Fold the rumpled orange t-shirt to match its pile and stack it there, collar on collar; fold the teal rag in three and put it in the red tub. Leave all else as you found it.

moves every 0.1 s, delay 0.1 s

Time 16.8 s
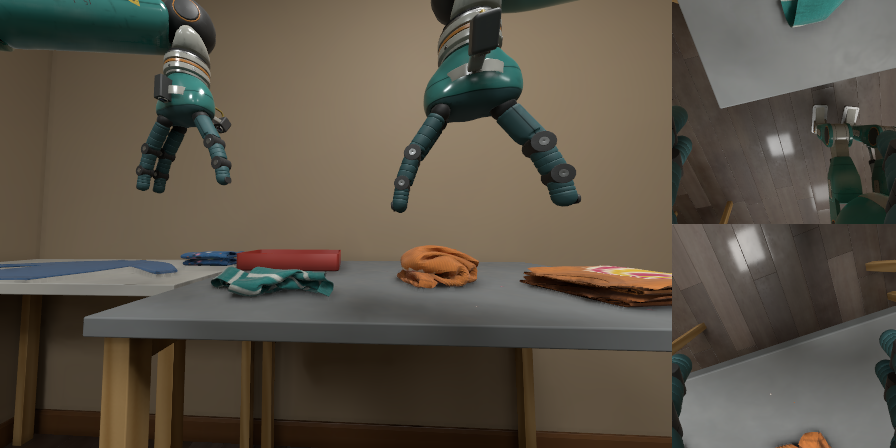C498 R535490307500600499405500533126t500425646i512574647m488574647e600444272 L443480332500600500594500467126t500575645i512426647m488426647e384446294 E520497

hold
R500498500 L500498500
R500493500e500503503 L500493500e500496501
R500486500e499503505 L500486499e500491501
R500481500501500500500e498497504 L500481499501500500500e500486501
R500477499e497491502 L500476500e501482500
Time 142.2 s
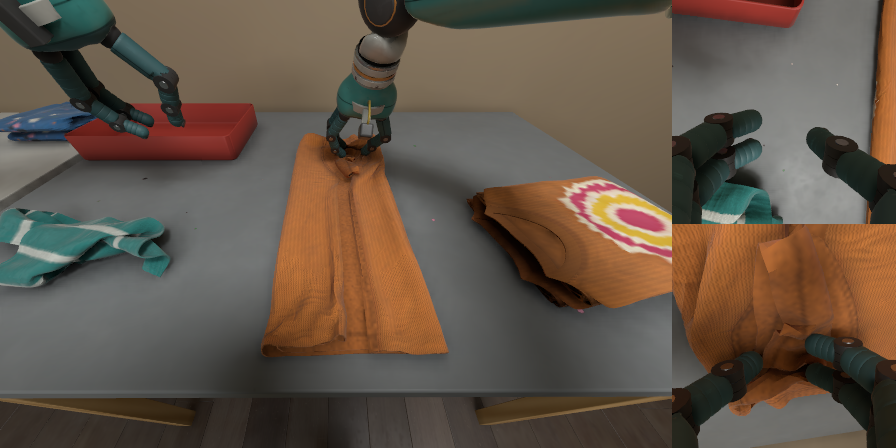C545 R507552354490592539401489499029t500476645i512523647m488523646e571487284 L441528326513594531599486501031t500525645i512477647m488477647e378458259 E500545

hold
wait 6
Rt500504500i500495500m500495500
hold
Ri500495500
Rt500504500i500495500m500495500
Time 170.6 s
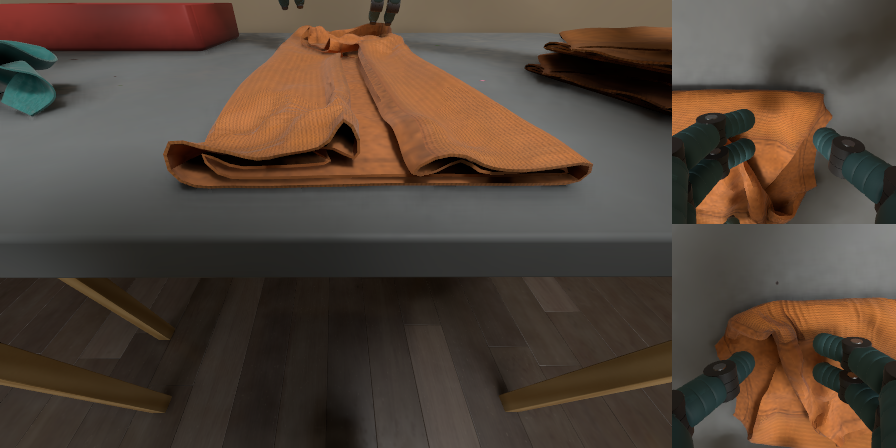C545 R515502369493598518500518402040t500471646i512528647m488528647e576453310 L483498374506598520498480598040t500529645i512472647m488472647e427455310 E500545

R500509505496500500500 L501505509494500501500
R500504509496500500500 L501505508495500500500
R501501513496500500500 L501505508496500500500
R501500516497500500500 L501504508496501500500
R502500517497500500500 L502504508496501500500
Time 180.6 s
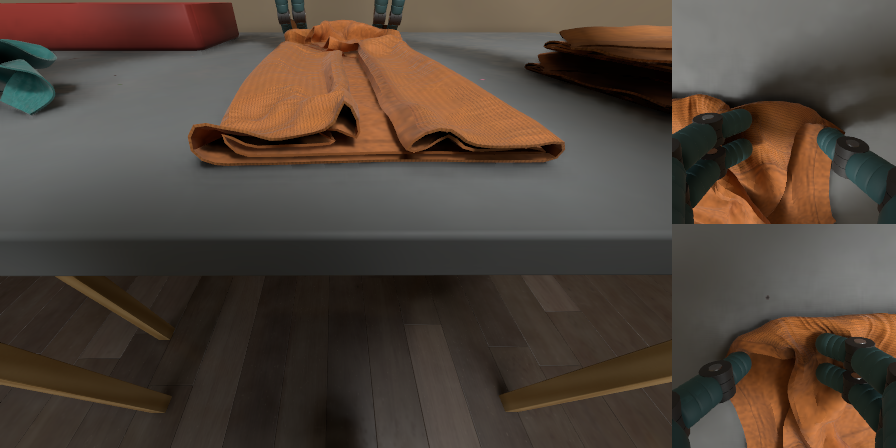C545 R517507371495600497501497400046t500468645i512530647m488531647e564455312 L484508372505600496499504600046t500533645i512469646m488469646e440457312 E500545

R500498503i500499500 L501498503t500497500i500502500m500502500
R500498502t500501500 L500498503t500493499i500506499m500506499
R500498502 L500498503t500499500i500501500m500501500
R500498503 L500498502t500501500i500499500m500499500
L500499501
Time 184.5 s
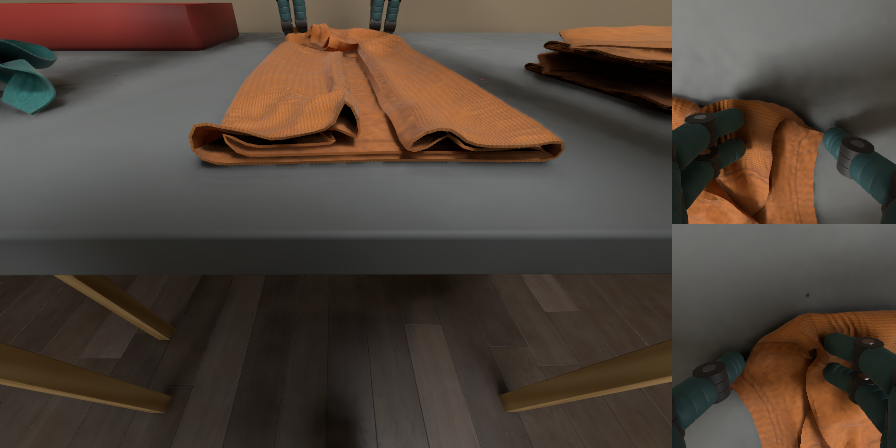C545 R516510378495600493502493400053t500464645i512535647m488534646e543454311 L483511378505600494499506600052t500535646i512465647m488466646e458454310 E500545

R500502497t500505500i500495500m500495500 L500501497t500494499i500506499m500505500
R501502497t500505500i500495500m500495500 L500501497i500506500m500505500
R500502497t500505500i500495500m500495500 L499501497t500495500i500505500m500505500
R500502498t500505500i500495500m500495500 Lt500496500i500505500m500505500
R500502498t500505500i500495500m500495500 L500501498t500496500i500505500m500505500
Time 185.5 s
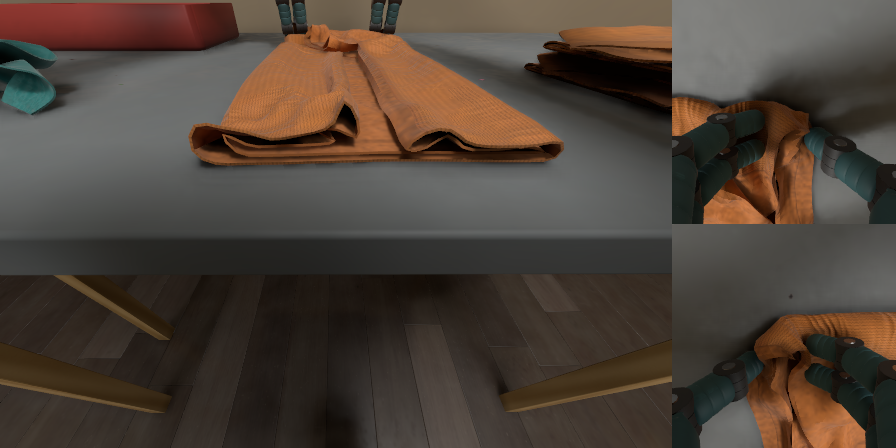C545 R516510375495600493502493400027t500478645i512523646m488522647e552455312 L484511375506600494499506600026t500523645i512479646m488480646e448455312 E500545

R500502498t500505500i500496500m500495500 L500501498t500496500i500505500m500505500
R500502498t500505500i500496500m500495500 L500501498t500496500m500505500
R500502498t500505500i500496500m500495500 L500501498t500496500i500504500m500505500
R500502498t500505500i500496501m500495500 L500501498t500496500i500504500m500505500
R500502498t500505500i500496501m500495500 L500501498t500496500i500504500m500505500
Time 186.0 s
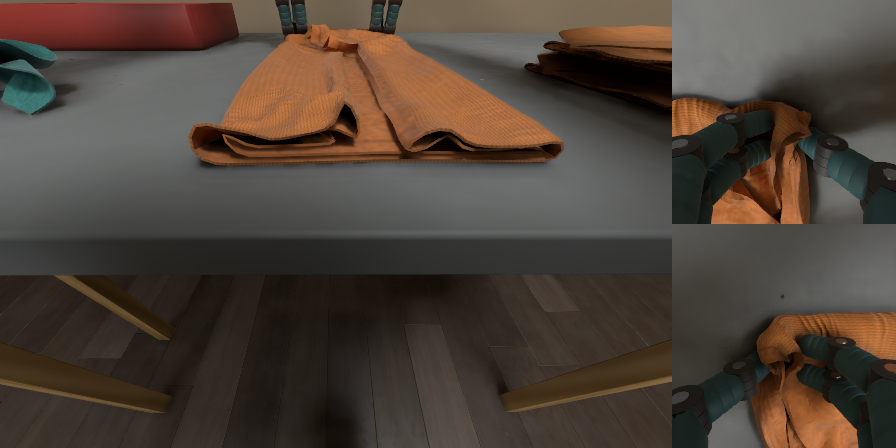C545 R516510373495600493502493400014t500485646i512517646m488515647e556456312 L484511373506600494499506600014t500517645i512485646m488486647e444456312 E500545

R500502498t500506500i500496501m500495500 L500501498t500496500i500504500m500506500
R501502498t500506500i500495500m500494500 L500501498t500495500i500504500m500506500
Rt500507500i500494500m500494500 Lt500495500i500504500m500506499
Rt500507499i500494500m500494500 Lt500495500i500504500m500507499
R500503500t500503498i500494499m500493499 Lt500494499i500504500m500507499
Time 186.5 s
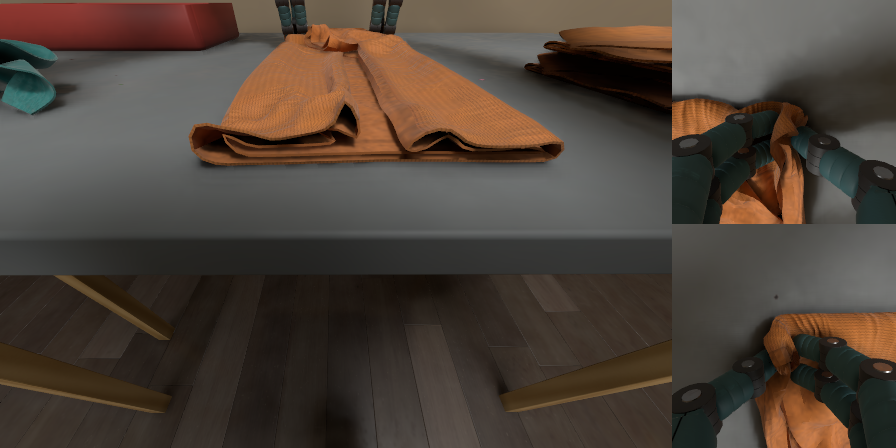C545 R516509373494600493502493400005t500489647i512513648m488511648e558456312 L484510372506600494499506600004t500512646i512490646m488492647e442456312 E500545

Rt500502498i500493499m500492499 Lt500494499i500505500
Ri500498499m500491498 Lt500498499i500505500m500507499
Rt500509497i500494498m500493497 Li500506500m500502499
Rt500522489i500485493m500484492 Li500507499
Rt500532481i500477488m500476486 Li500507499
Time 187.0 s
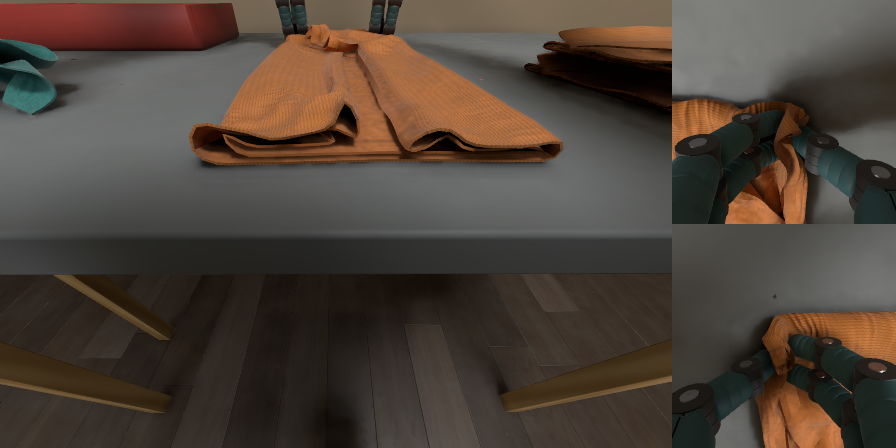C545 R516509372494600493502493400003t500489647i512510647m488507648e558456313 L484510372506600494499507600003t500513646i512493648m488493648e442456312 E500545

Rt500534477i500475486m500474484 Lt500486494i500510495m500512495
Rt500533478 Lt500474486i500518490m500522489
Lt500466478i500524484m500528484
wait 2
Li500524486
Lt500468480
hold
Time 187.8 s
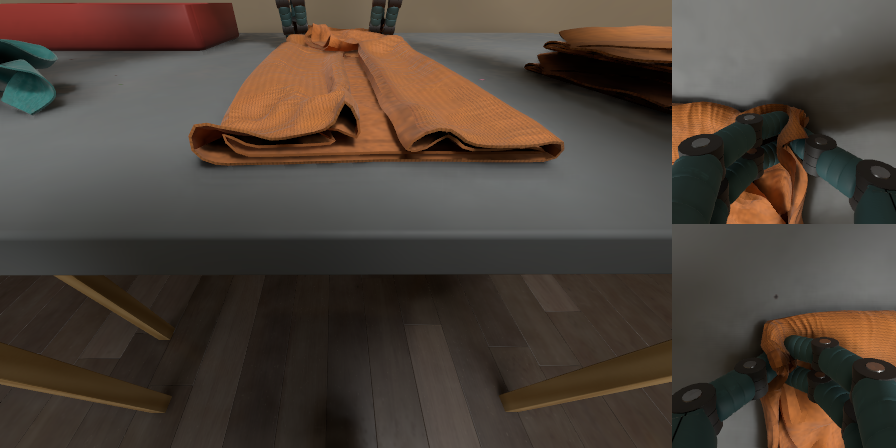C545 R516510373494600493502493400000t500491645i512508646m488506646e558456312 L484510372506600494499507600000t500511645i512496646m488497646e442456312 E500545

R500499500501500500500 L500498501501499500500
R500494499503500500500 L500494500503499501500
R501488498506501500500 L500487498506500501500
R501481497508501500500 L500480496508500500500
R501477495509501500500 L500476495509499500500
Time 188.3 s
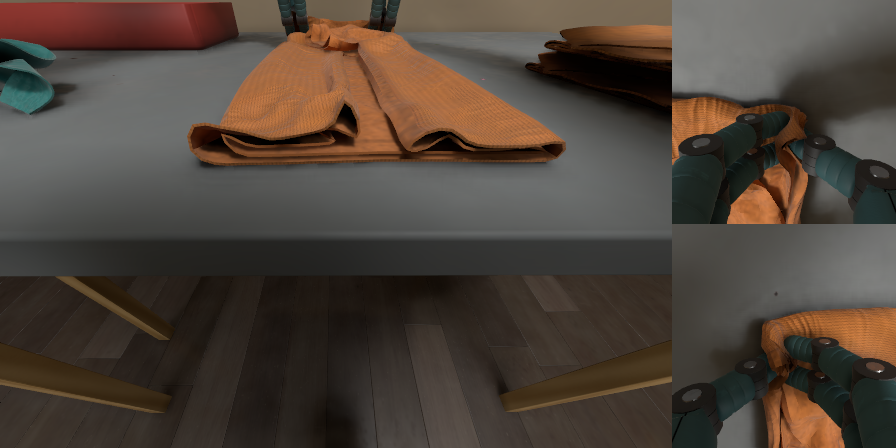C545 R516506372494600499501499400000t500491645i512507645m488506646e562455312 L484506372505600500499500600000t500510645i512496646m488497646e438455312 E500545

R500475493510501500500m500475486e527486495 L500476493510499500500
R501475488511501501500 L500476488510499500500
R502474483511500501500 L500475482511499499500
R502477482509500501500i500477488 L500477482510500499500
R500483485507500501500 L500483486507500500500
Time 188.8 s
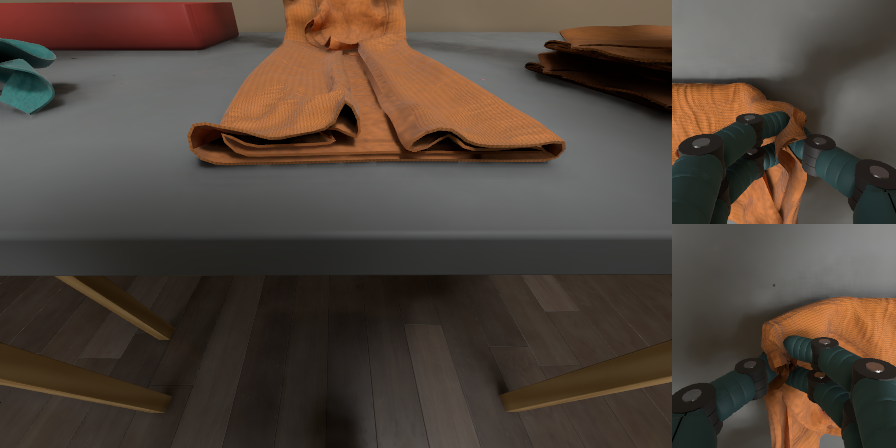C545 R517492366494598519500519402000t500491645i512507645m488505646e578449310 L484493366506598520497480598000t500510645i512496646m488497646e424450310 E500545

R500491492504500500500 L501491492503500500500
L500497497
R500500500
R500500500
hold
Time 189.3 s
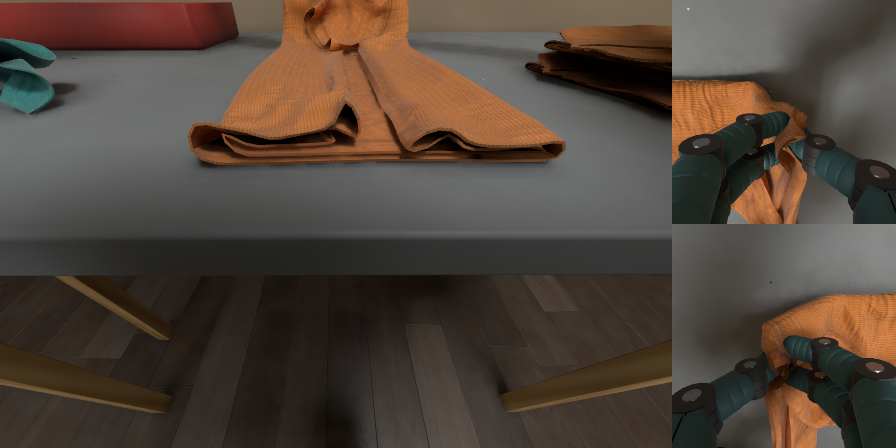C545 R517489363493597524500524403000t500491645i512507645m488505646e582447308 L484489363506597524497476597000t500510645i512496646m488497646e419448308 E500545

L500501500
R500501500
Re501497499 Le500498499
R500501500 L500501500
R500501500e501493498 Le499494498
Re501493498 L500503500e499493497
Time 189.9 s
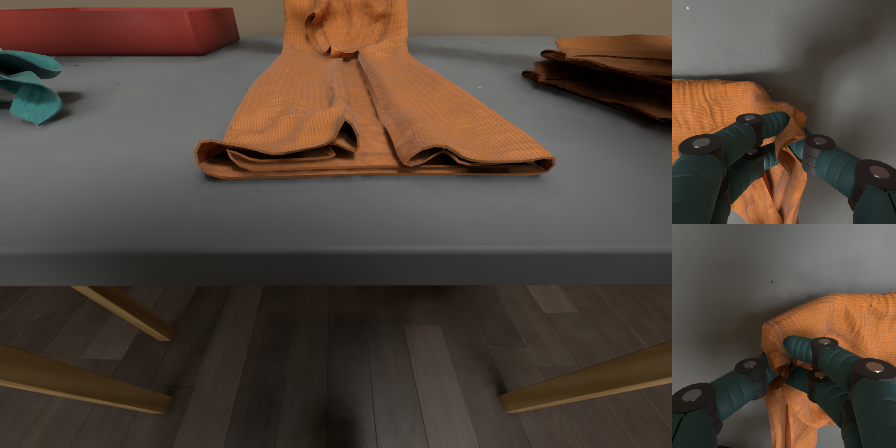C545 R517491363493597524500524403000t500491645i512507645m488505646e582448308 L484492363506597524497476597000t500510645i512496646m488497646e419449308 E500545

Re500490497 Le500490497
R500503500e500491497 L500503500e500492497
Re500490497 Le500490496
Re499490496 L500502500e500490496
Re499489495 L500501500e501489495
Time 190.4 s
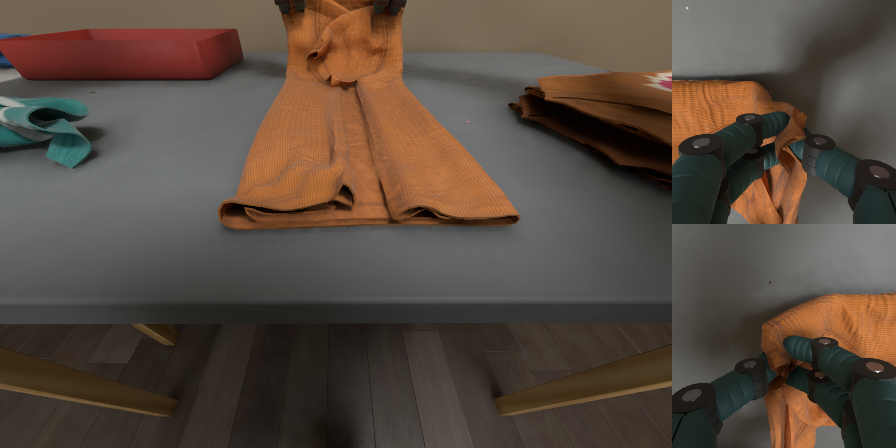C545 R517501362493597524500524403000t500491645i512507645m488505646e582452305 L484501362506597524497476597000t500510645i512496646m488497646e420454305 E500545

R500502500e498488495 L500502500e502488494
Re497488494 Le503487494
Re496488493 Le504487493
Re495487492 Le505486492
R501501499e494486491 Le507486491
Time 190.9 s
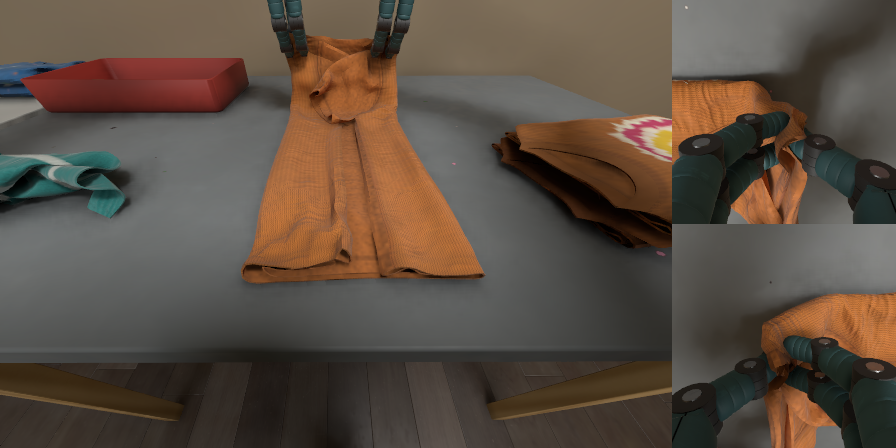C545 R517515360493597524500524403000t500491645i512507645m488505646e580458300 L484516360506597524497476597000t500510645i512496646m488497646e422459299 E500545

Re492486490 Le508486490
Re490486489 L500501500e510486488
R500501500e487487487 L500500500e512486487
R500500500e485487486 Le514487485
Re487490488 L500500500e513490487
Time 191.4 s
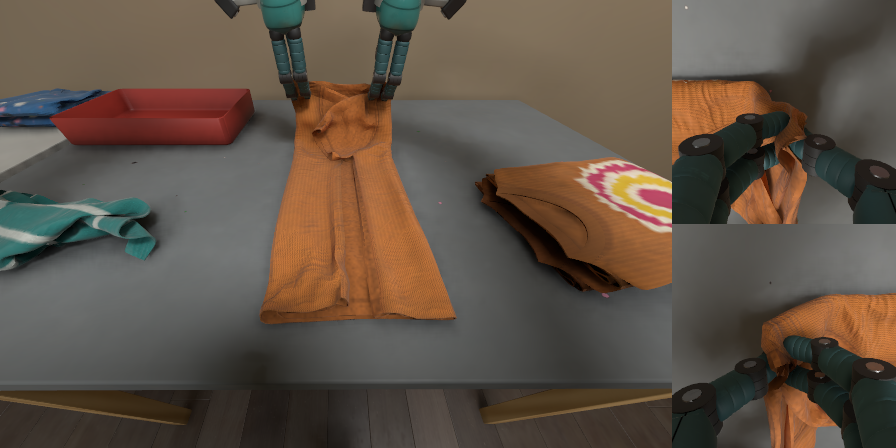C545 R517529359493597524500524403000t500491645i512507645m488505646e576466293 L484529359506597524497476597000t500510645i512496646m488497646e426467293 E500545

R501500499e490494490 L500500500e510494490
R501501499e493498494 L499501500500499500500e506498493
Re496496496 L500496501e503496496
Le501498498
hold
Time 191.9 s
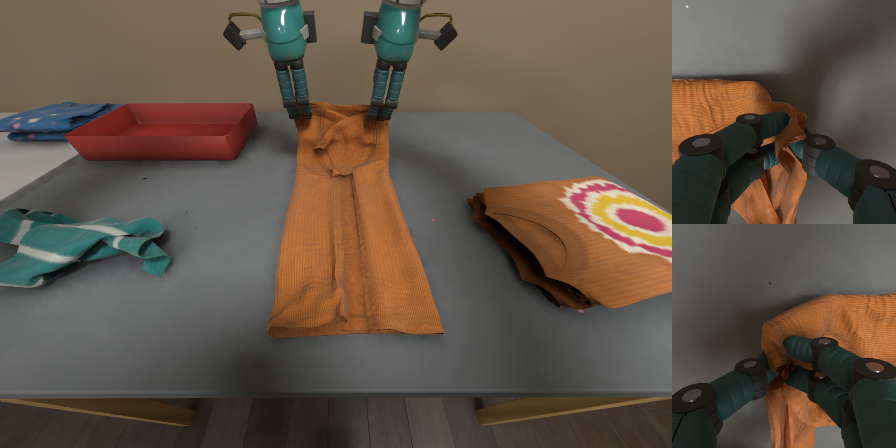C545 R517536358493597524500524403000t500491645i512507645m488505646e570469288 L484536358506597524497476597000t500510645i512496646m488497646e432470288 E500545

hold
hold
hold
hold
hold
R500492496501500500500 L499492496501500500500
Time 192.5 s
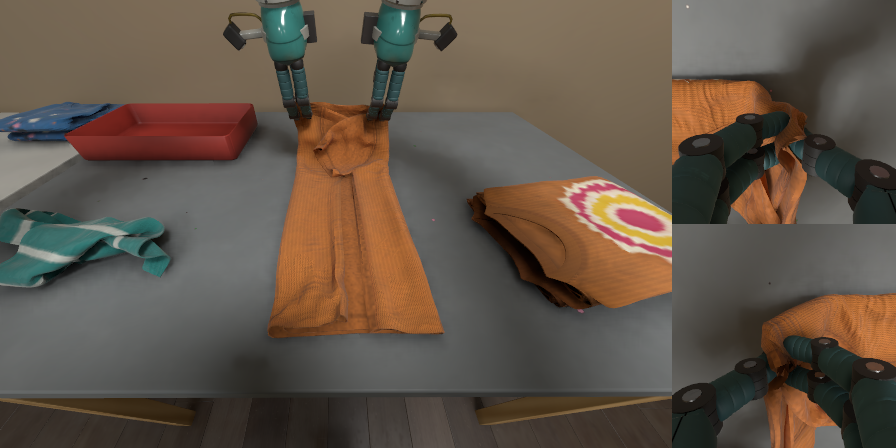C545 R517536358493597524500524403000t500491645i512507645m488505646e570469288 L484536358506597524497476597000t500510645i512496646m488497646e432470288 E500545

R500485490 L499485490
R501478483502500501500 L500477482502500499500
R501476477502500502500 L500475476502500498500
R501478474502500502500 L499478473502500499500
R500483472502500501500 L500483472502500499500
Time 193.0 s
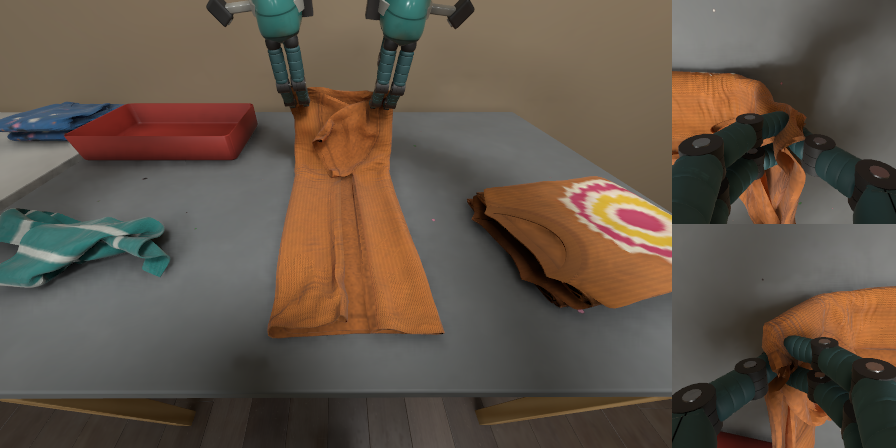C545 R517526350491596527499527404000t500491645i512507645m488505646e581463286 L484526350508596527496473596000t500510645i512496646m488497646e420465286 E500545

R501487469502501501500 L500487469501500498500
R501489467501500502500 L500490466501500498500
R501493465500500502500 L500493465501500498500
R501496465500500502500e519493492 L500496465
R501500465500500502500 L500501465500500499500
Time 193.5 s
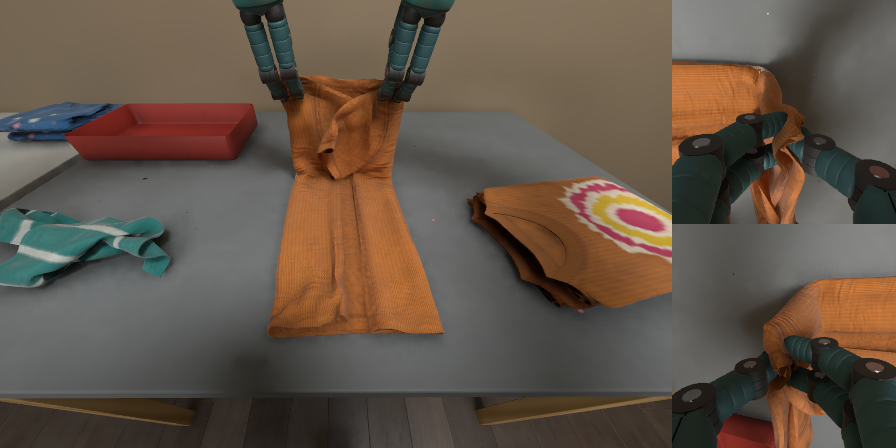C545 R518521334489595529498529404000t500491645i512507645m488505646e591461283 L484521334511595530495470595000t500510645i512496646m488497646e411462283 E500545

R501505466499500502500 L501505466499500498500
R501510467499500502500 L501510467
R501514468 L501514468499500499500
R501516468499500501500 L501516469499500498500e492507495
R501517469498500502500 L500518470e493508495
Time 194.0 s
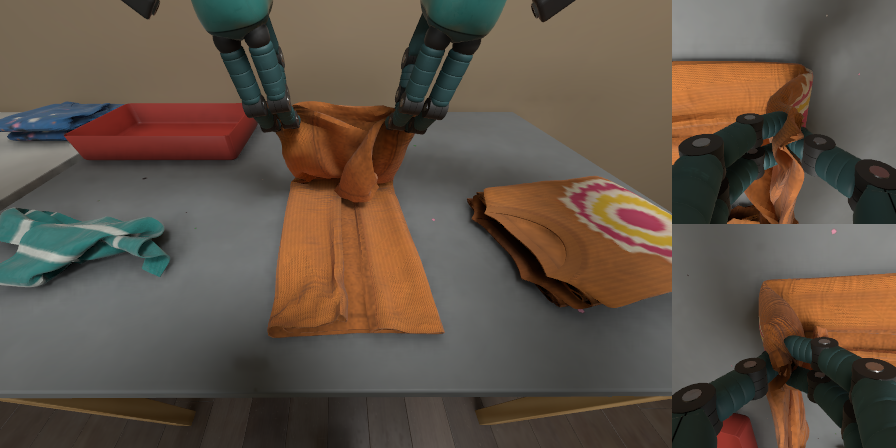C545 R518526314486595529497529404000t500491645i512507645m488505646e600462279 L485526313514595529494472596000t500510645i512496646m488497646e403465280 E500545

R501518471498499502500 L500518471499501499500e494510496
R501521472498499502500 L501521471498501498500
R501522473 L501522474498500498500
R500523475498500501500 L500523476498500498500
R500520480498500501500 L500520480
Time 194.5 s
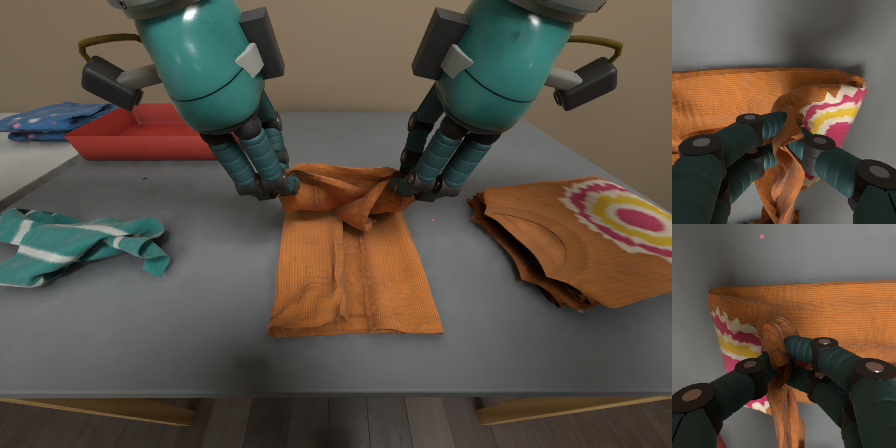C545 R519535299483595526496526404000t500491645i512507645m488505646e603468276 L486536299517595527494474596000t500510645i512496646m488497646e401471278 E500545

R500514486499500501500 L500514486499500499500
R500508493 L500507493
R500503498
hold
hold
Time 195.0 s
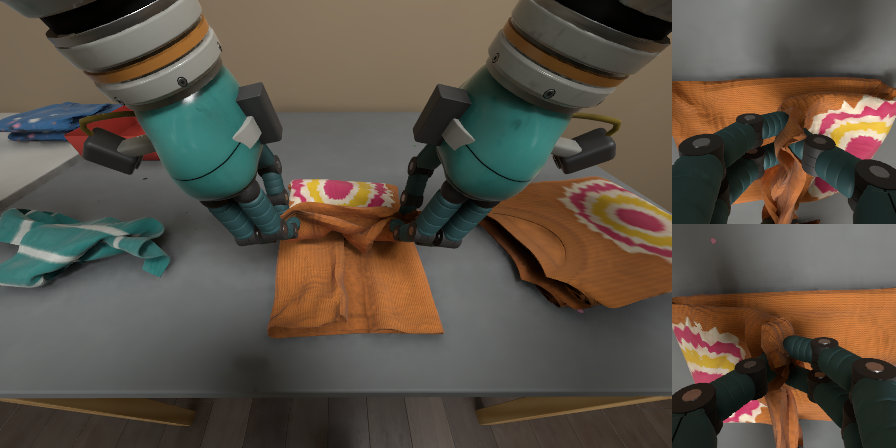C545 R519542293482595524496524403000t500491645i512507645m488505646e604473275 L486542292519595525494476597000t500510645i512496646m488497646e400477277 E500545

hold
R501502498 L500502498
R501504495 L501505494
R501507491500499501500 L501508490
R501509488 L501509488499500501500
R502510487 L501510487
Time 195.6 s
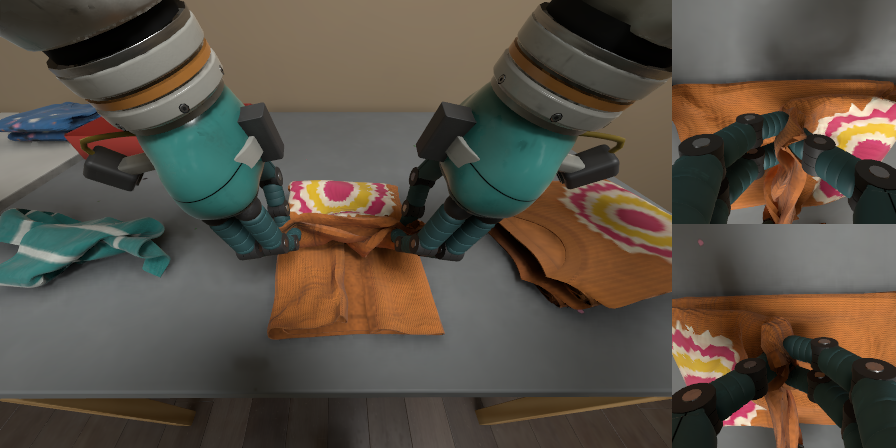C545 R519545289480595524497524403000t500491645i512507645m488505646e605476274 L486545289518595524494476597000t500510645i512496646m488497646e401479276 E500545

R501510487 L501510487
R501510486499500500500 L500510487
R501509487 L500509487e501506499
R501507489 L501507489e502504500
R501505492 L501505492
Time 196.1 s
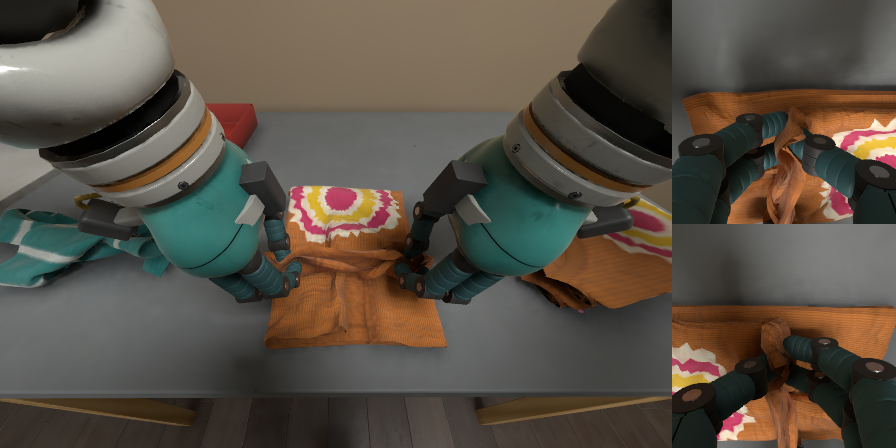C545 R520550283480595524497523403000t500491645i512507645m488505646e605479273 L486550282518595524494477597000t500510645i512496646m488497646e402483276 E500545

R500503496 L500503496
R500501499
hold
hold
hold
R500500500
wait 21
R500500499t500530481i500480489m500478487 L500500499t500472482i500521487m500522487
R500499497t500512492i500495496m500494495 L500499497t500489492i500504495m500504495
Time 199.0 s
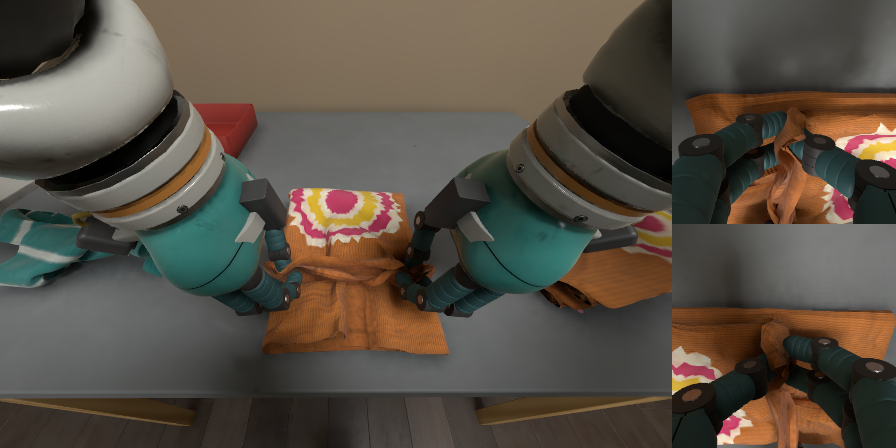C545 R520551281481595524497523403000t500491645i512507645m488505646e605481273 L487551281518595524494477597000t500510645i512496646m488497646e402484276 E500545

R500499496t500486499i500517501m500518500 L500499496t500514500i500480501m500479501
R500499497t500472500i500528501m500526500 L500499497t500527501i500474501m500473501
R500500497t500469501i500530502m500531501 L500499497t500531502i500468501m500469501
R500499497t500479500i500519500m500520500 L500499497t500519501i500480500m500479500
R500499497t500493500i500507500m500509500 L500499497t500506500i500490500m500489500
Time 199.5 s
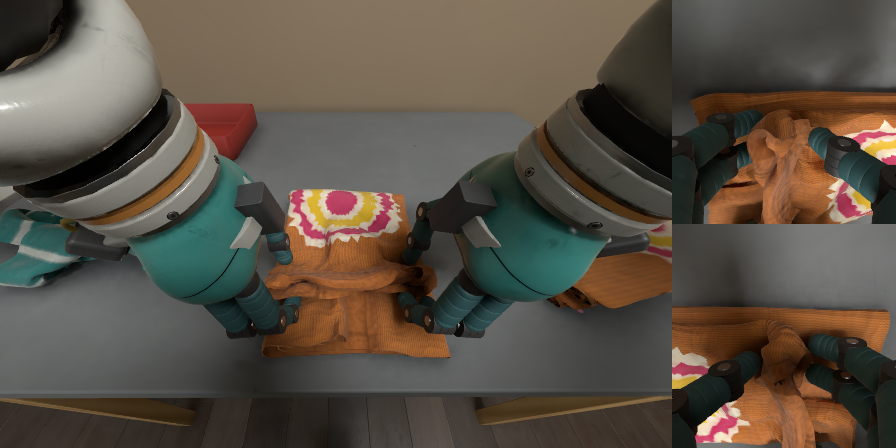C545 R520550280481595524497523403042t500469645i512530647m488527646e605481273 L487550279518595524494477597040t500531646i512473647m488474647e402484276 E500545

R500499497m500502500 L500499497i500498500m500497500
R500499497i500499500 L500500497
R500499496t500501500 L500500497
R500499497 L500499496
R500499497 L500499496
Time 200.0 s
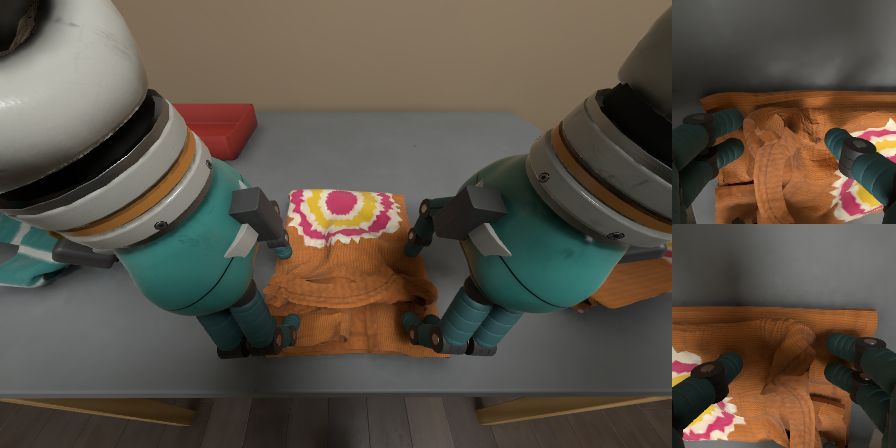C545 R520550278481595524497523403057t500462645i512537646m488536646e605481273 L487550278518595524494477597056t500537646i512464647m488464647e403485276 E500545

R500499497 L500499497
R500499497 L500499497
R500500497 L500499497
R499500497 L500499497
R499499498 L500500498
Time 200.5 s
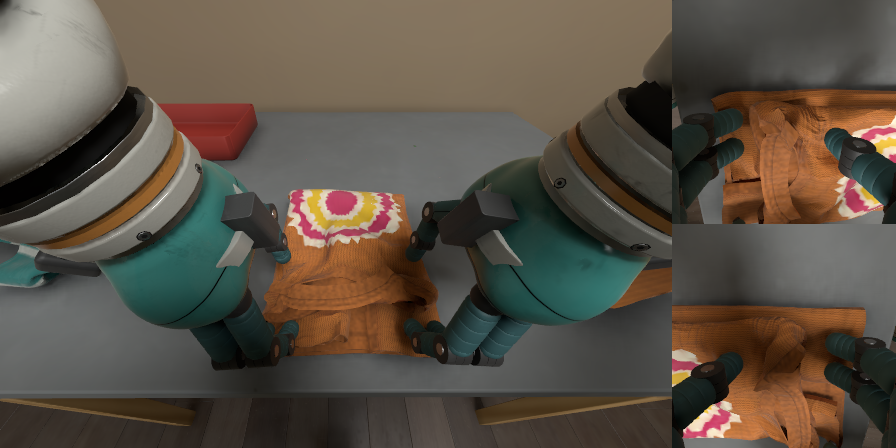C545 R520549276481595524497523403057t500462645i512537646m488536646e605482273 L486549276518595524494477597056t500537646i512464647m488464647e403485276 E500545

hold
hold
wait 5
R500500501 L500500501 B499500500
R500500502 L500500502 B498500500
R500500503 L500500503 B497500500
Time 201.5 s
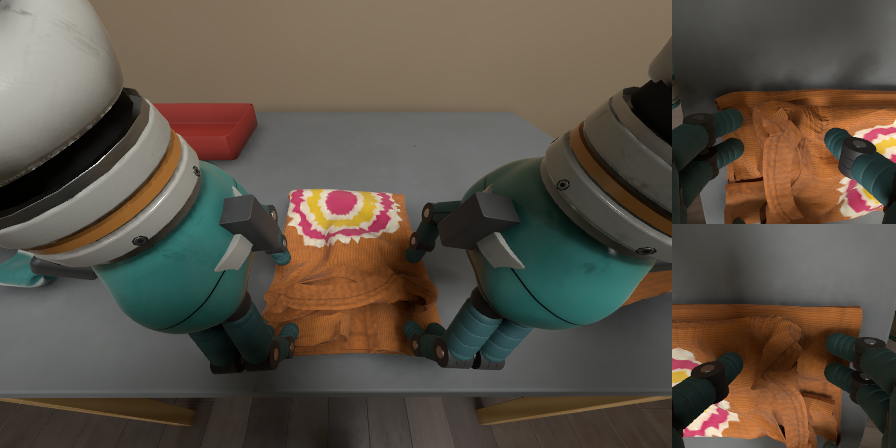C546 R520549276481595524497523403057t500462645i512537646m488536646e605481273 L487549276518595524494477597056t500537646i512464647m488464647e403485276 E500545

R500500504 L500500505 B496500500
R500500505 L500500506 B495500500
R500500507 L500499506 B494500500
R501500508 L500499507 B493500500
R501500508 L500500508 B492500500
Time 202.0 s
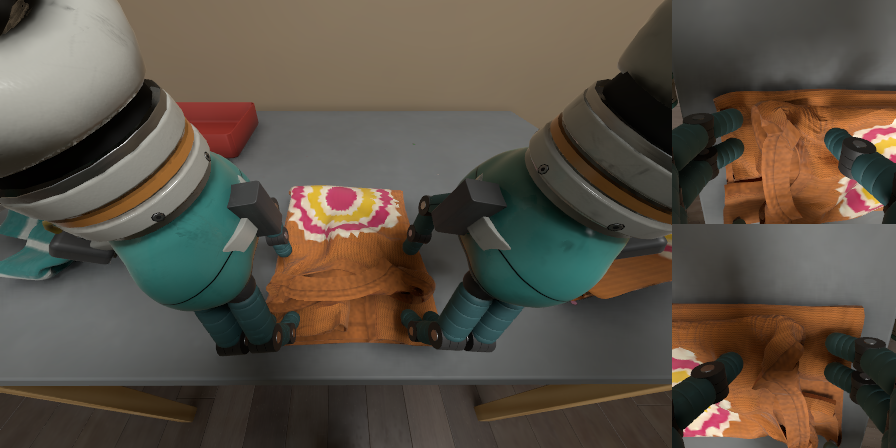C545 R520549280481595524497523403057t500462645i512537646m488536646e605480273 L487549279518595524494477597056t500537646i512464647m488464647e402484276 E500545

R500500509 L500500509 B491500500
R500500510 L500500510 B490500500
R500500511 L499500512e499494501 B489500500
R500500512 L500500512e499493502 B488500500
R500500513 L500500512 B488500500
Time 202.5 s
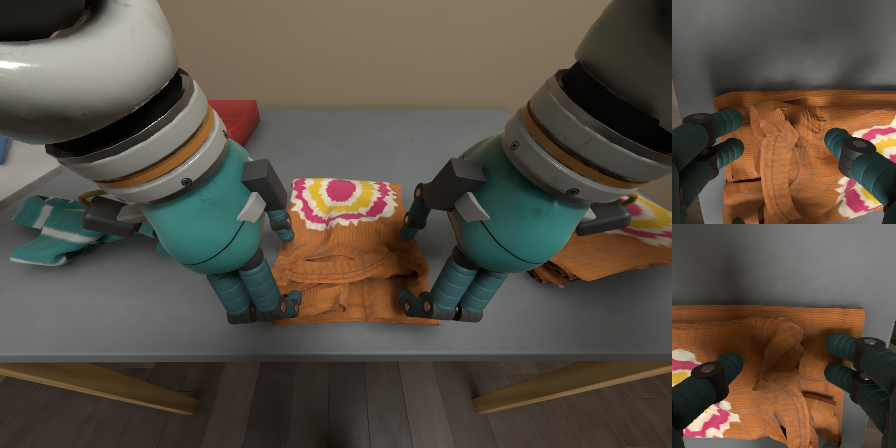C545 R520549285481595523497523403057t500462645i512537646m488536646e605479274 L486549284518595524494477597056t500537646i512464647m488464647e402483277 E500545

R500500513 L500500513 B487500500
R500500514 L500499515 B486500500
R500500515 L500500515 B486500500
R500499515 L500500515 B485500500
R500500516 L500500516 B484500500
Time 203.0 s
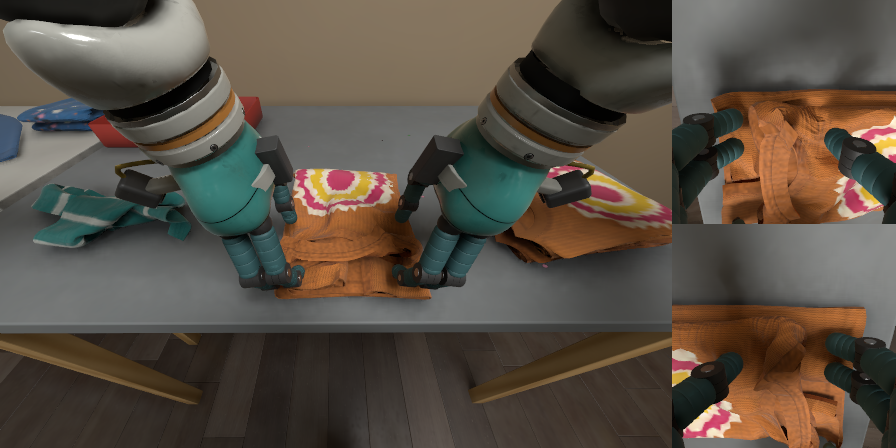C545 R520549293481595523497523403057t500462645i512537646m488536646e604477274 L486549293518595524494477597056t500537646i512464647m488464647e402481277 E500545

R500500517 L500499516 B484500500
R500499516 L500499516 B484500500
R500500517 L501500517 B484500500
R500501518 L500500517 B483500500
R501500518 L500500517e502495502 B483500500
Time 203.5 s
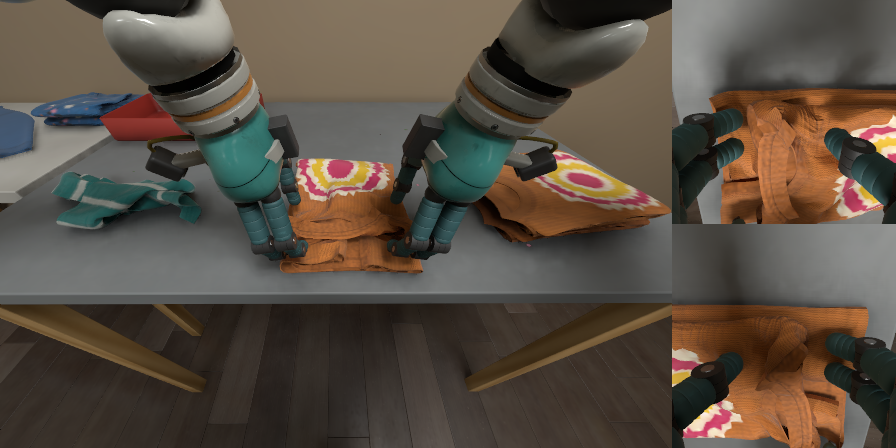C546 R520549303480595523497523403057t500462645i512537646m488536646e603476275 L486549302518595524494477597056t500537646i512464647m488464647e403480277 E500545

R501499517 L500500518e503494503 B483500500
R500500517 L500500518 B483500500
R499501517 L500500518 B483500500
R500499518 L500499518 B483500500
R501499517 L500500517 B483500500
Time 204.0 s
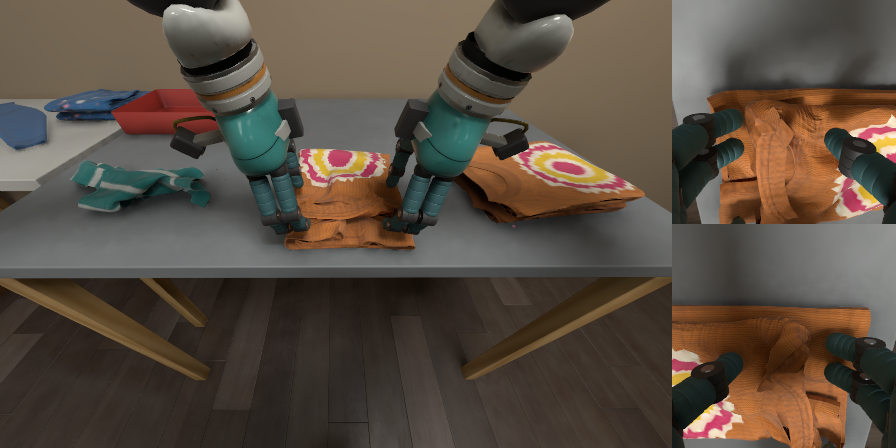C545 R520549311480595523497523403057t500462645i512537646m488536646e601475277 L486549311518595524494476597056t500537646i512464647m488464647e405478280 E500545

R500500517 L500500516 B483500500
R500500517 L500500516 B484500500
R500500517 L500500517 B485500500
R500500517 L500500517 B485500500
R500500516 L500499516 B485500500
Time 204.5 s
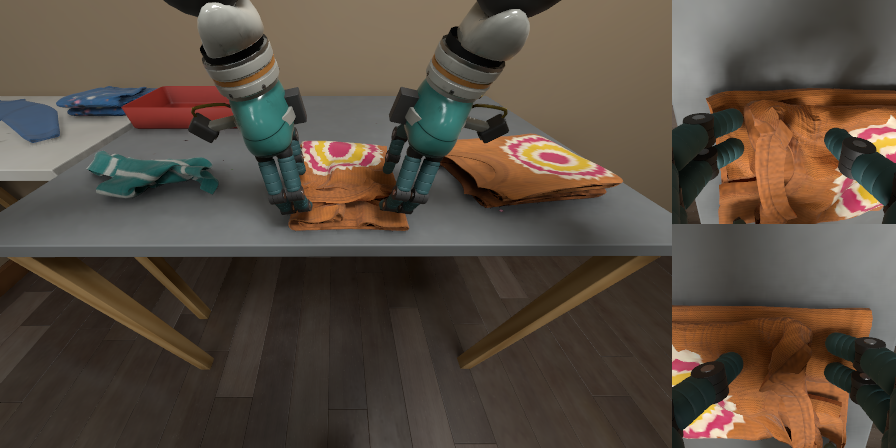C545 R520549321480595523497523403057t500462645i512537646m488536646e598475278 L486550321517595524494476597056t500537646i512464647m488464647e408478280 E500545

R500500515 L500499515 B485500500
R500500514 L500500514500500499500 B486500500
R500500514 L500500514 B486500500
R500500513 L500500513 B487500500
R500500512 L500500512 B488500500
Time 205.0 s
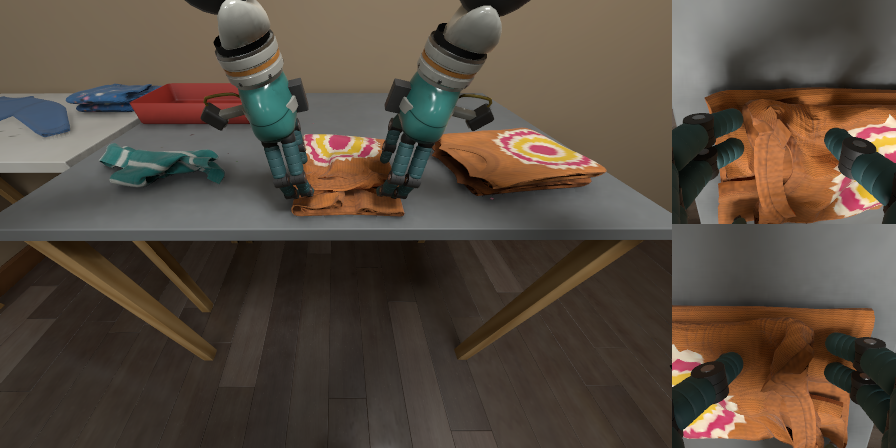C545 R520549329480595524497523403057t500462645i512537646m488536646e595475280 L486549328518595524494477597056t500537646i512464647m488464647e410478282 E500545

R500500511 L500500511 B489500500
R501500511 L500500511 B490500500
R501500510 L500500510 B491500500
R500500509 L500500509 B491500500
R500500508 L500500508 B492500500
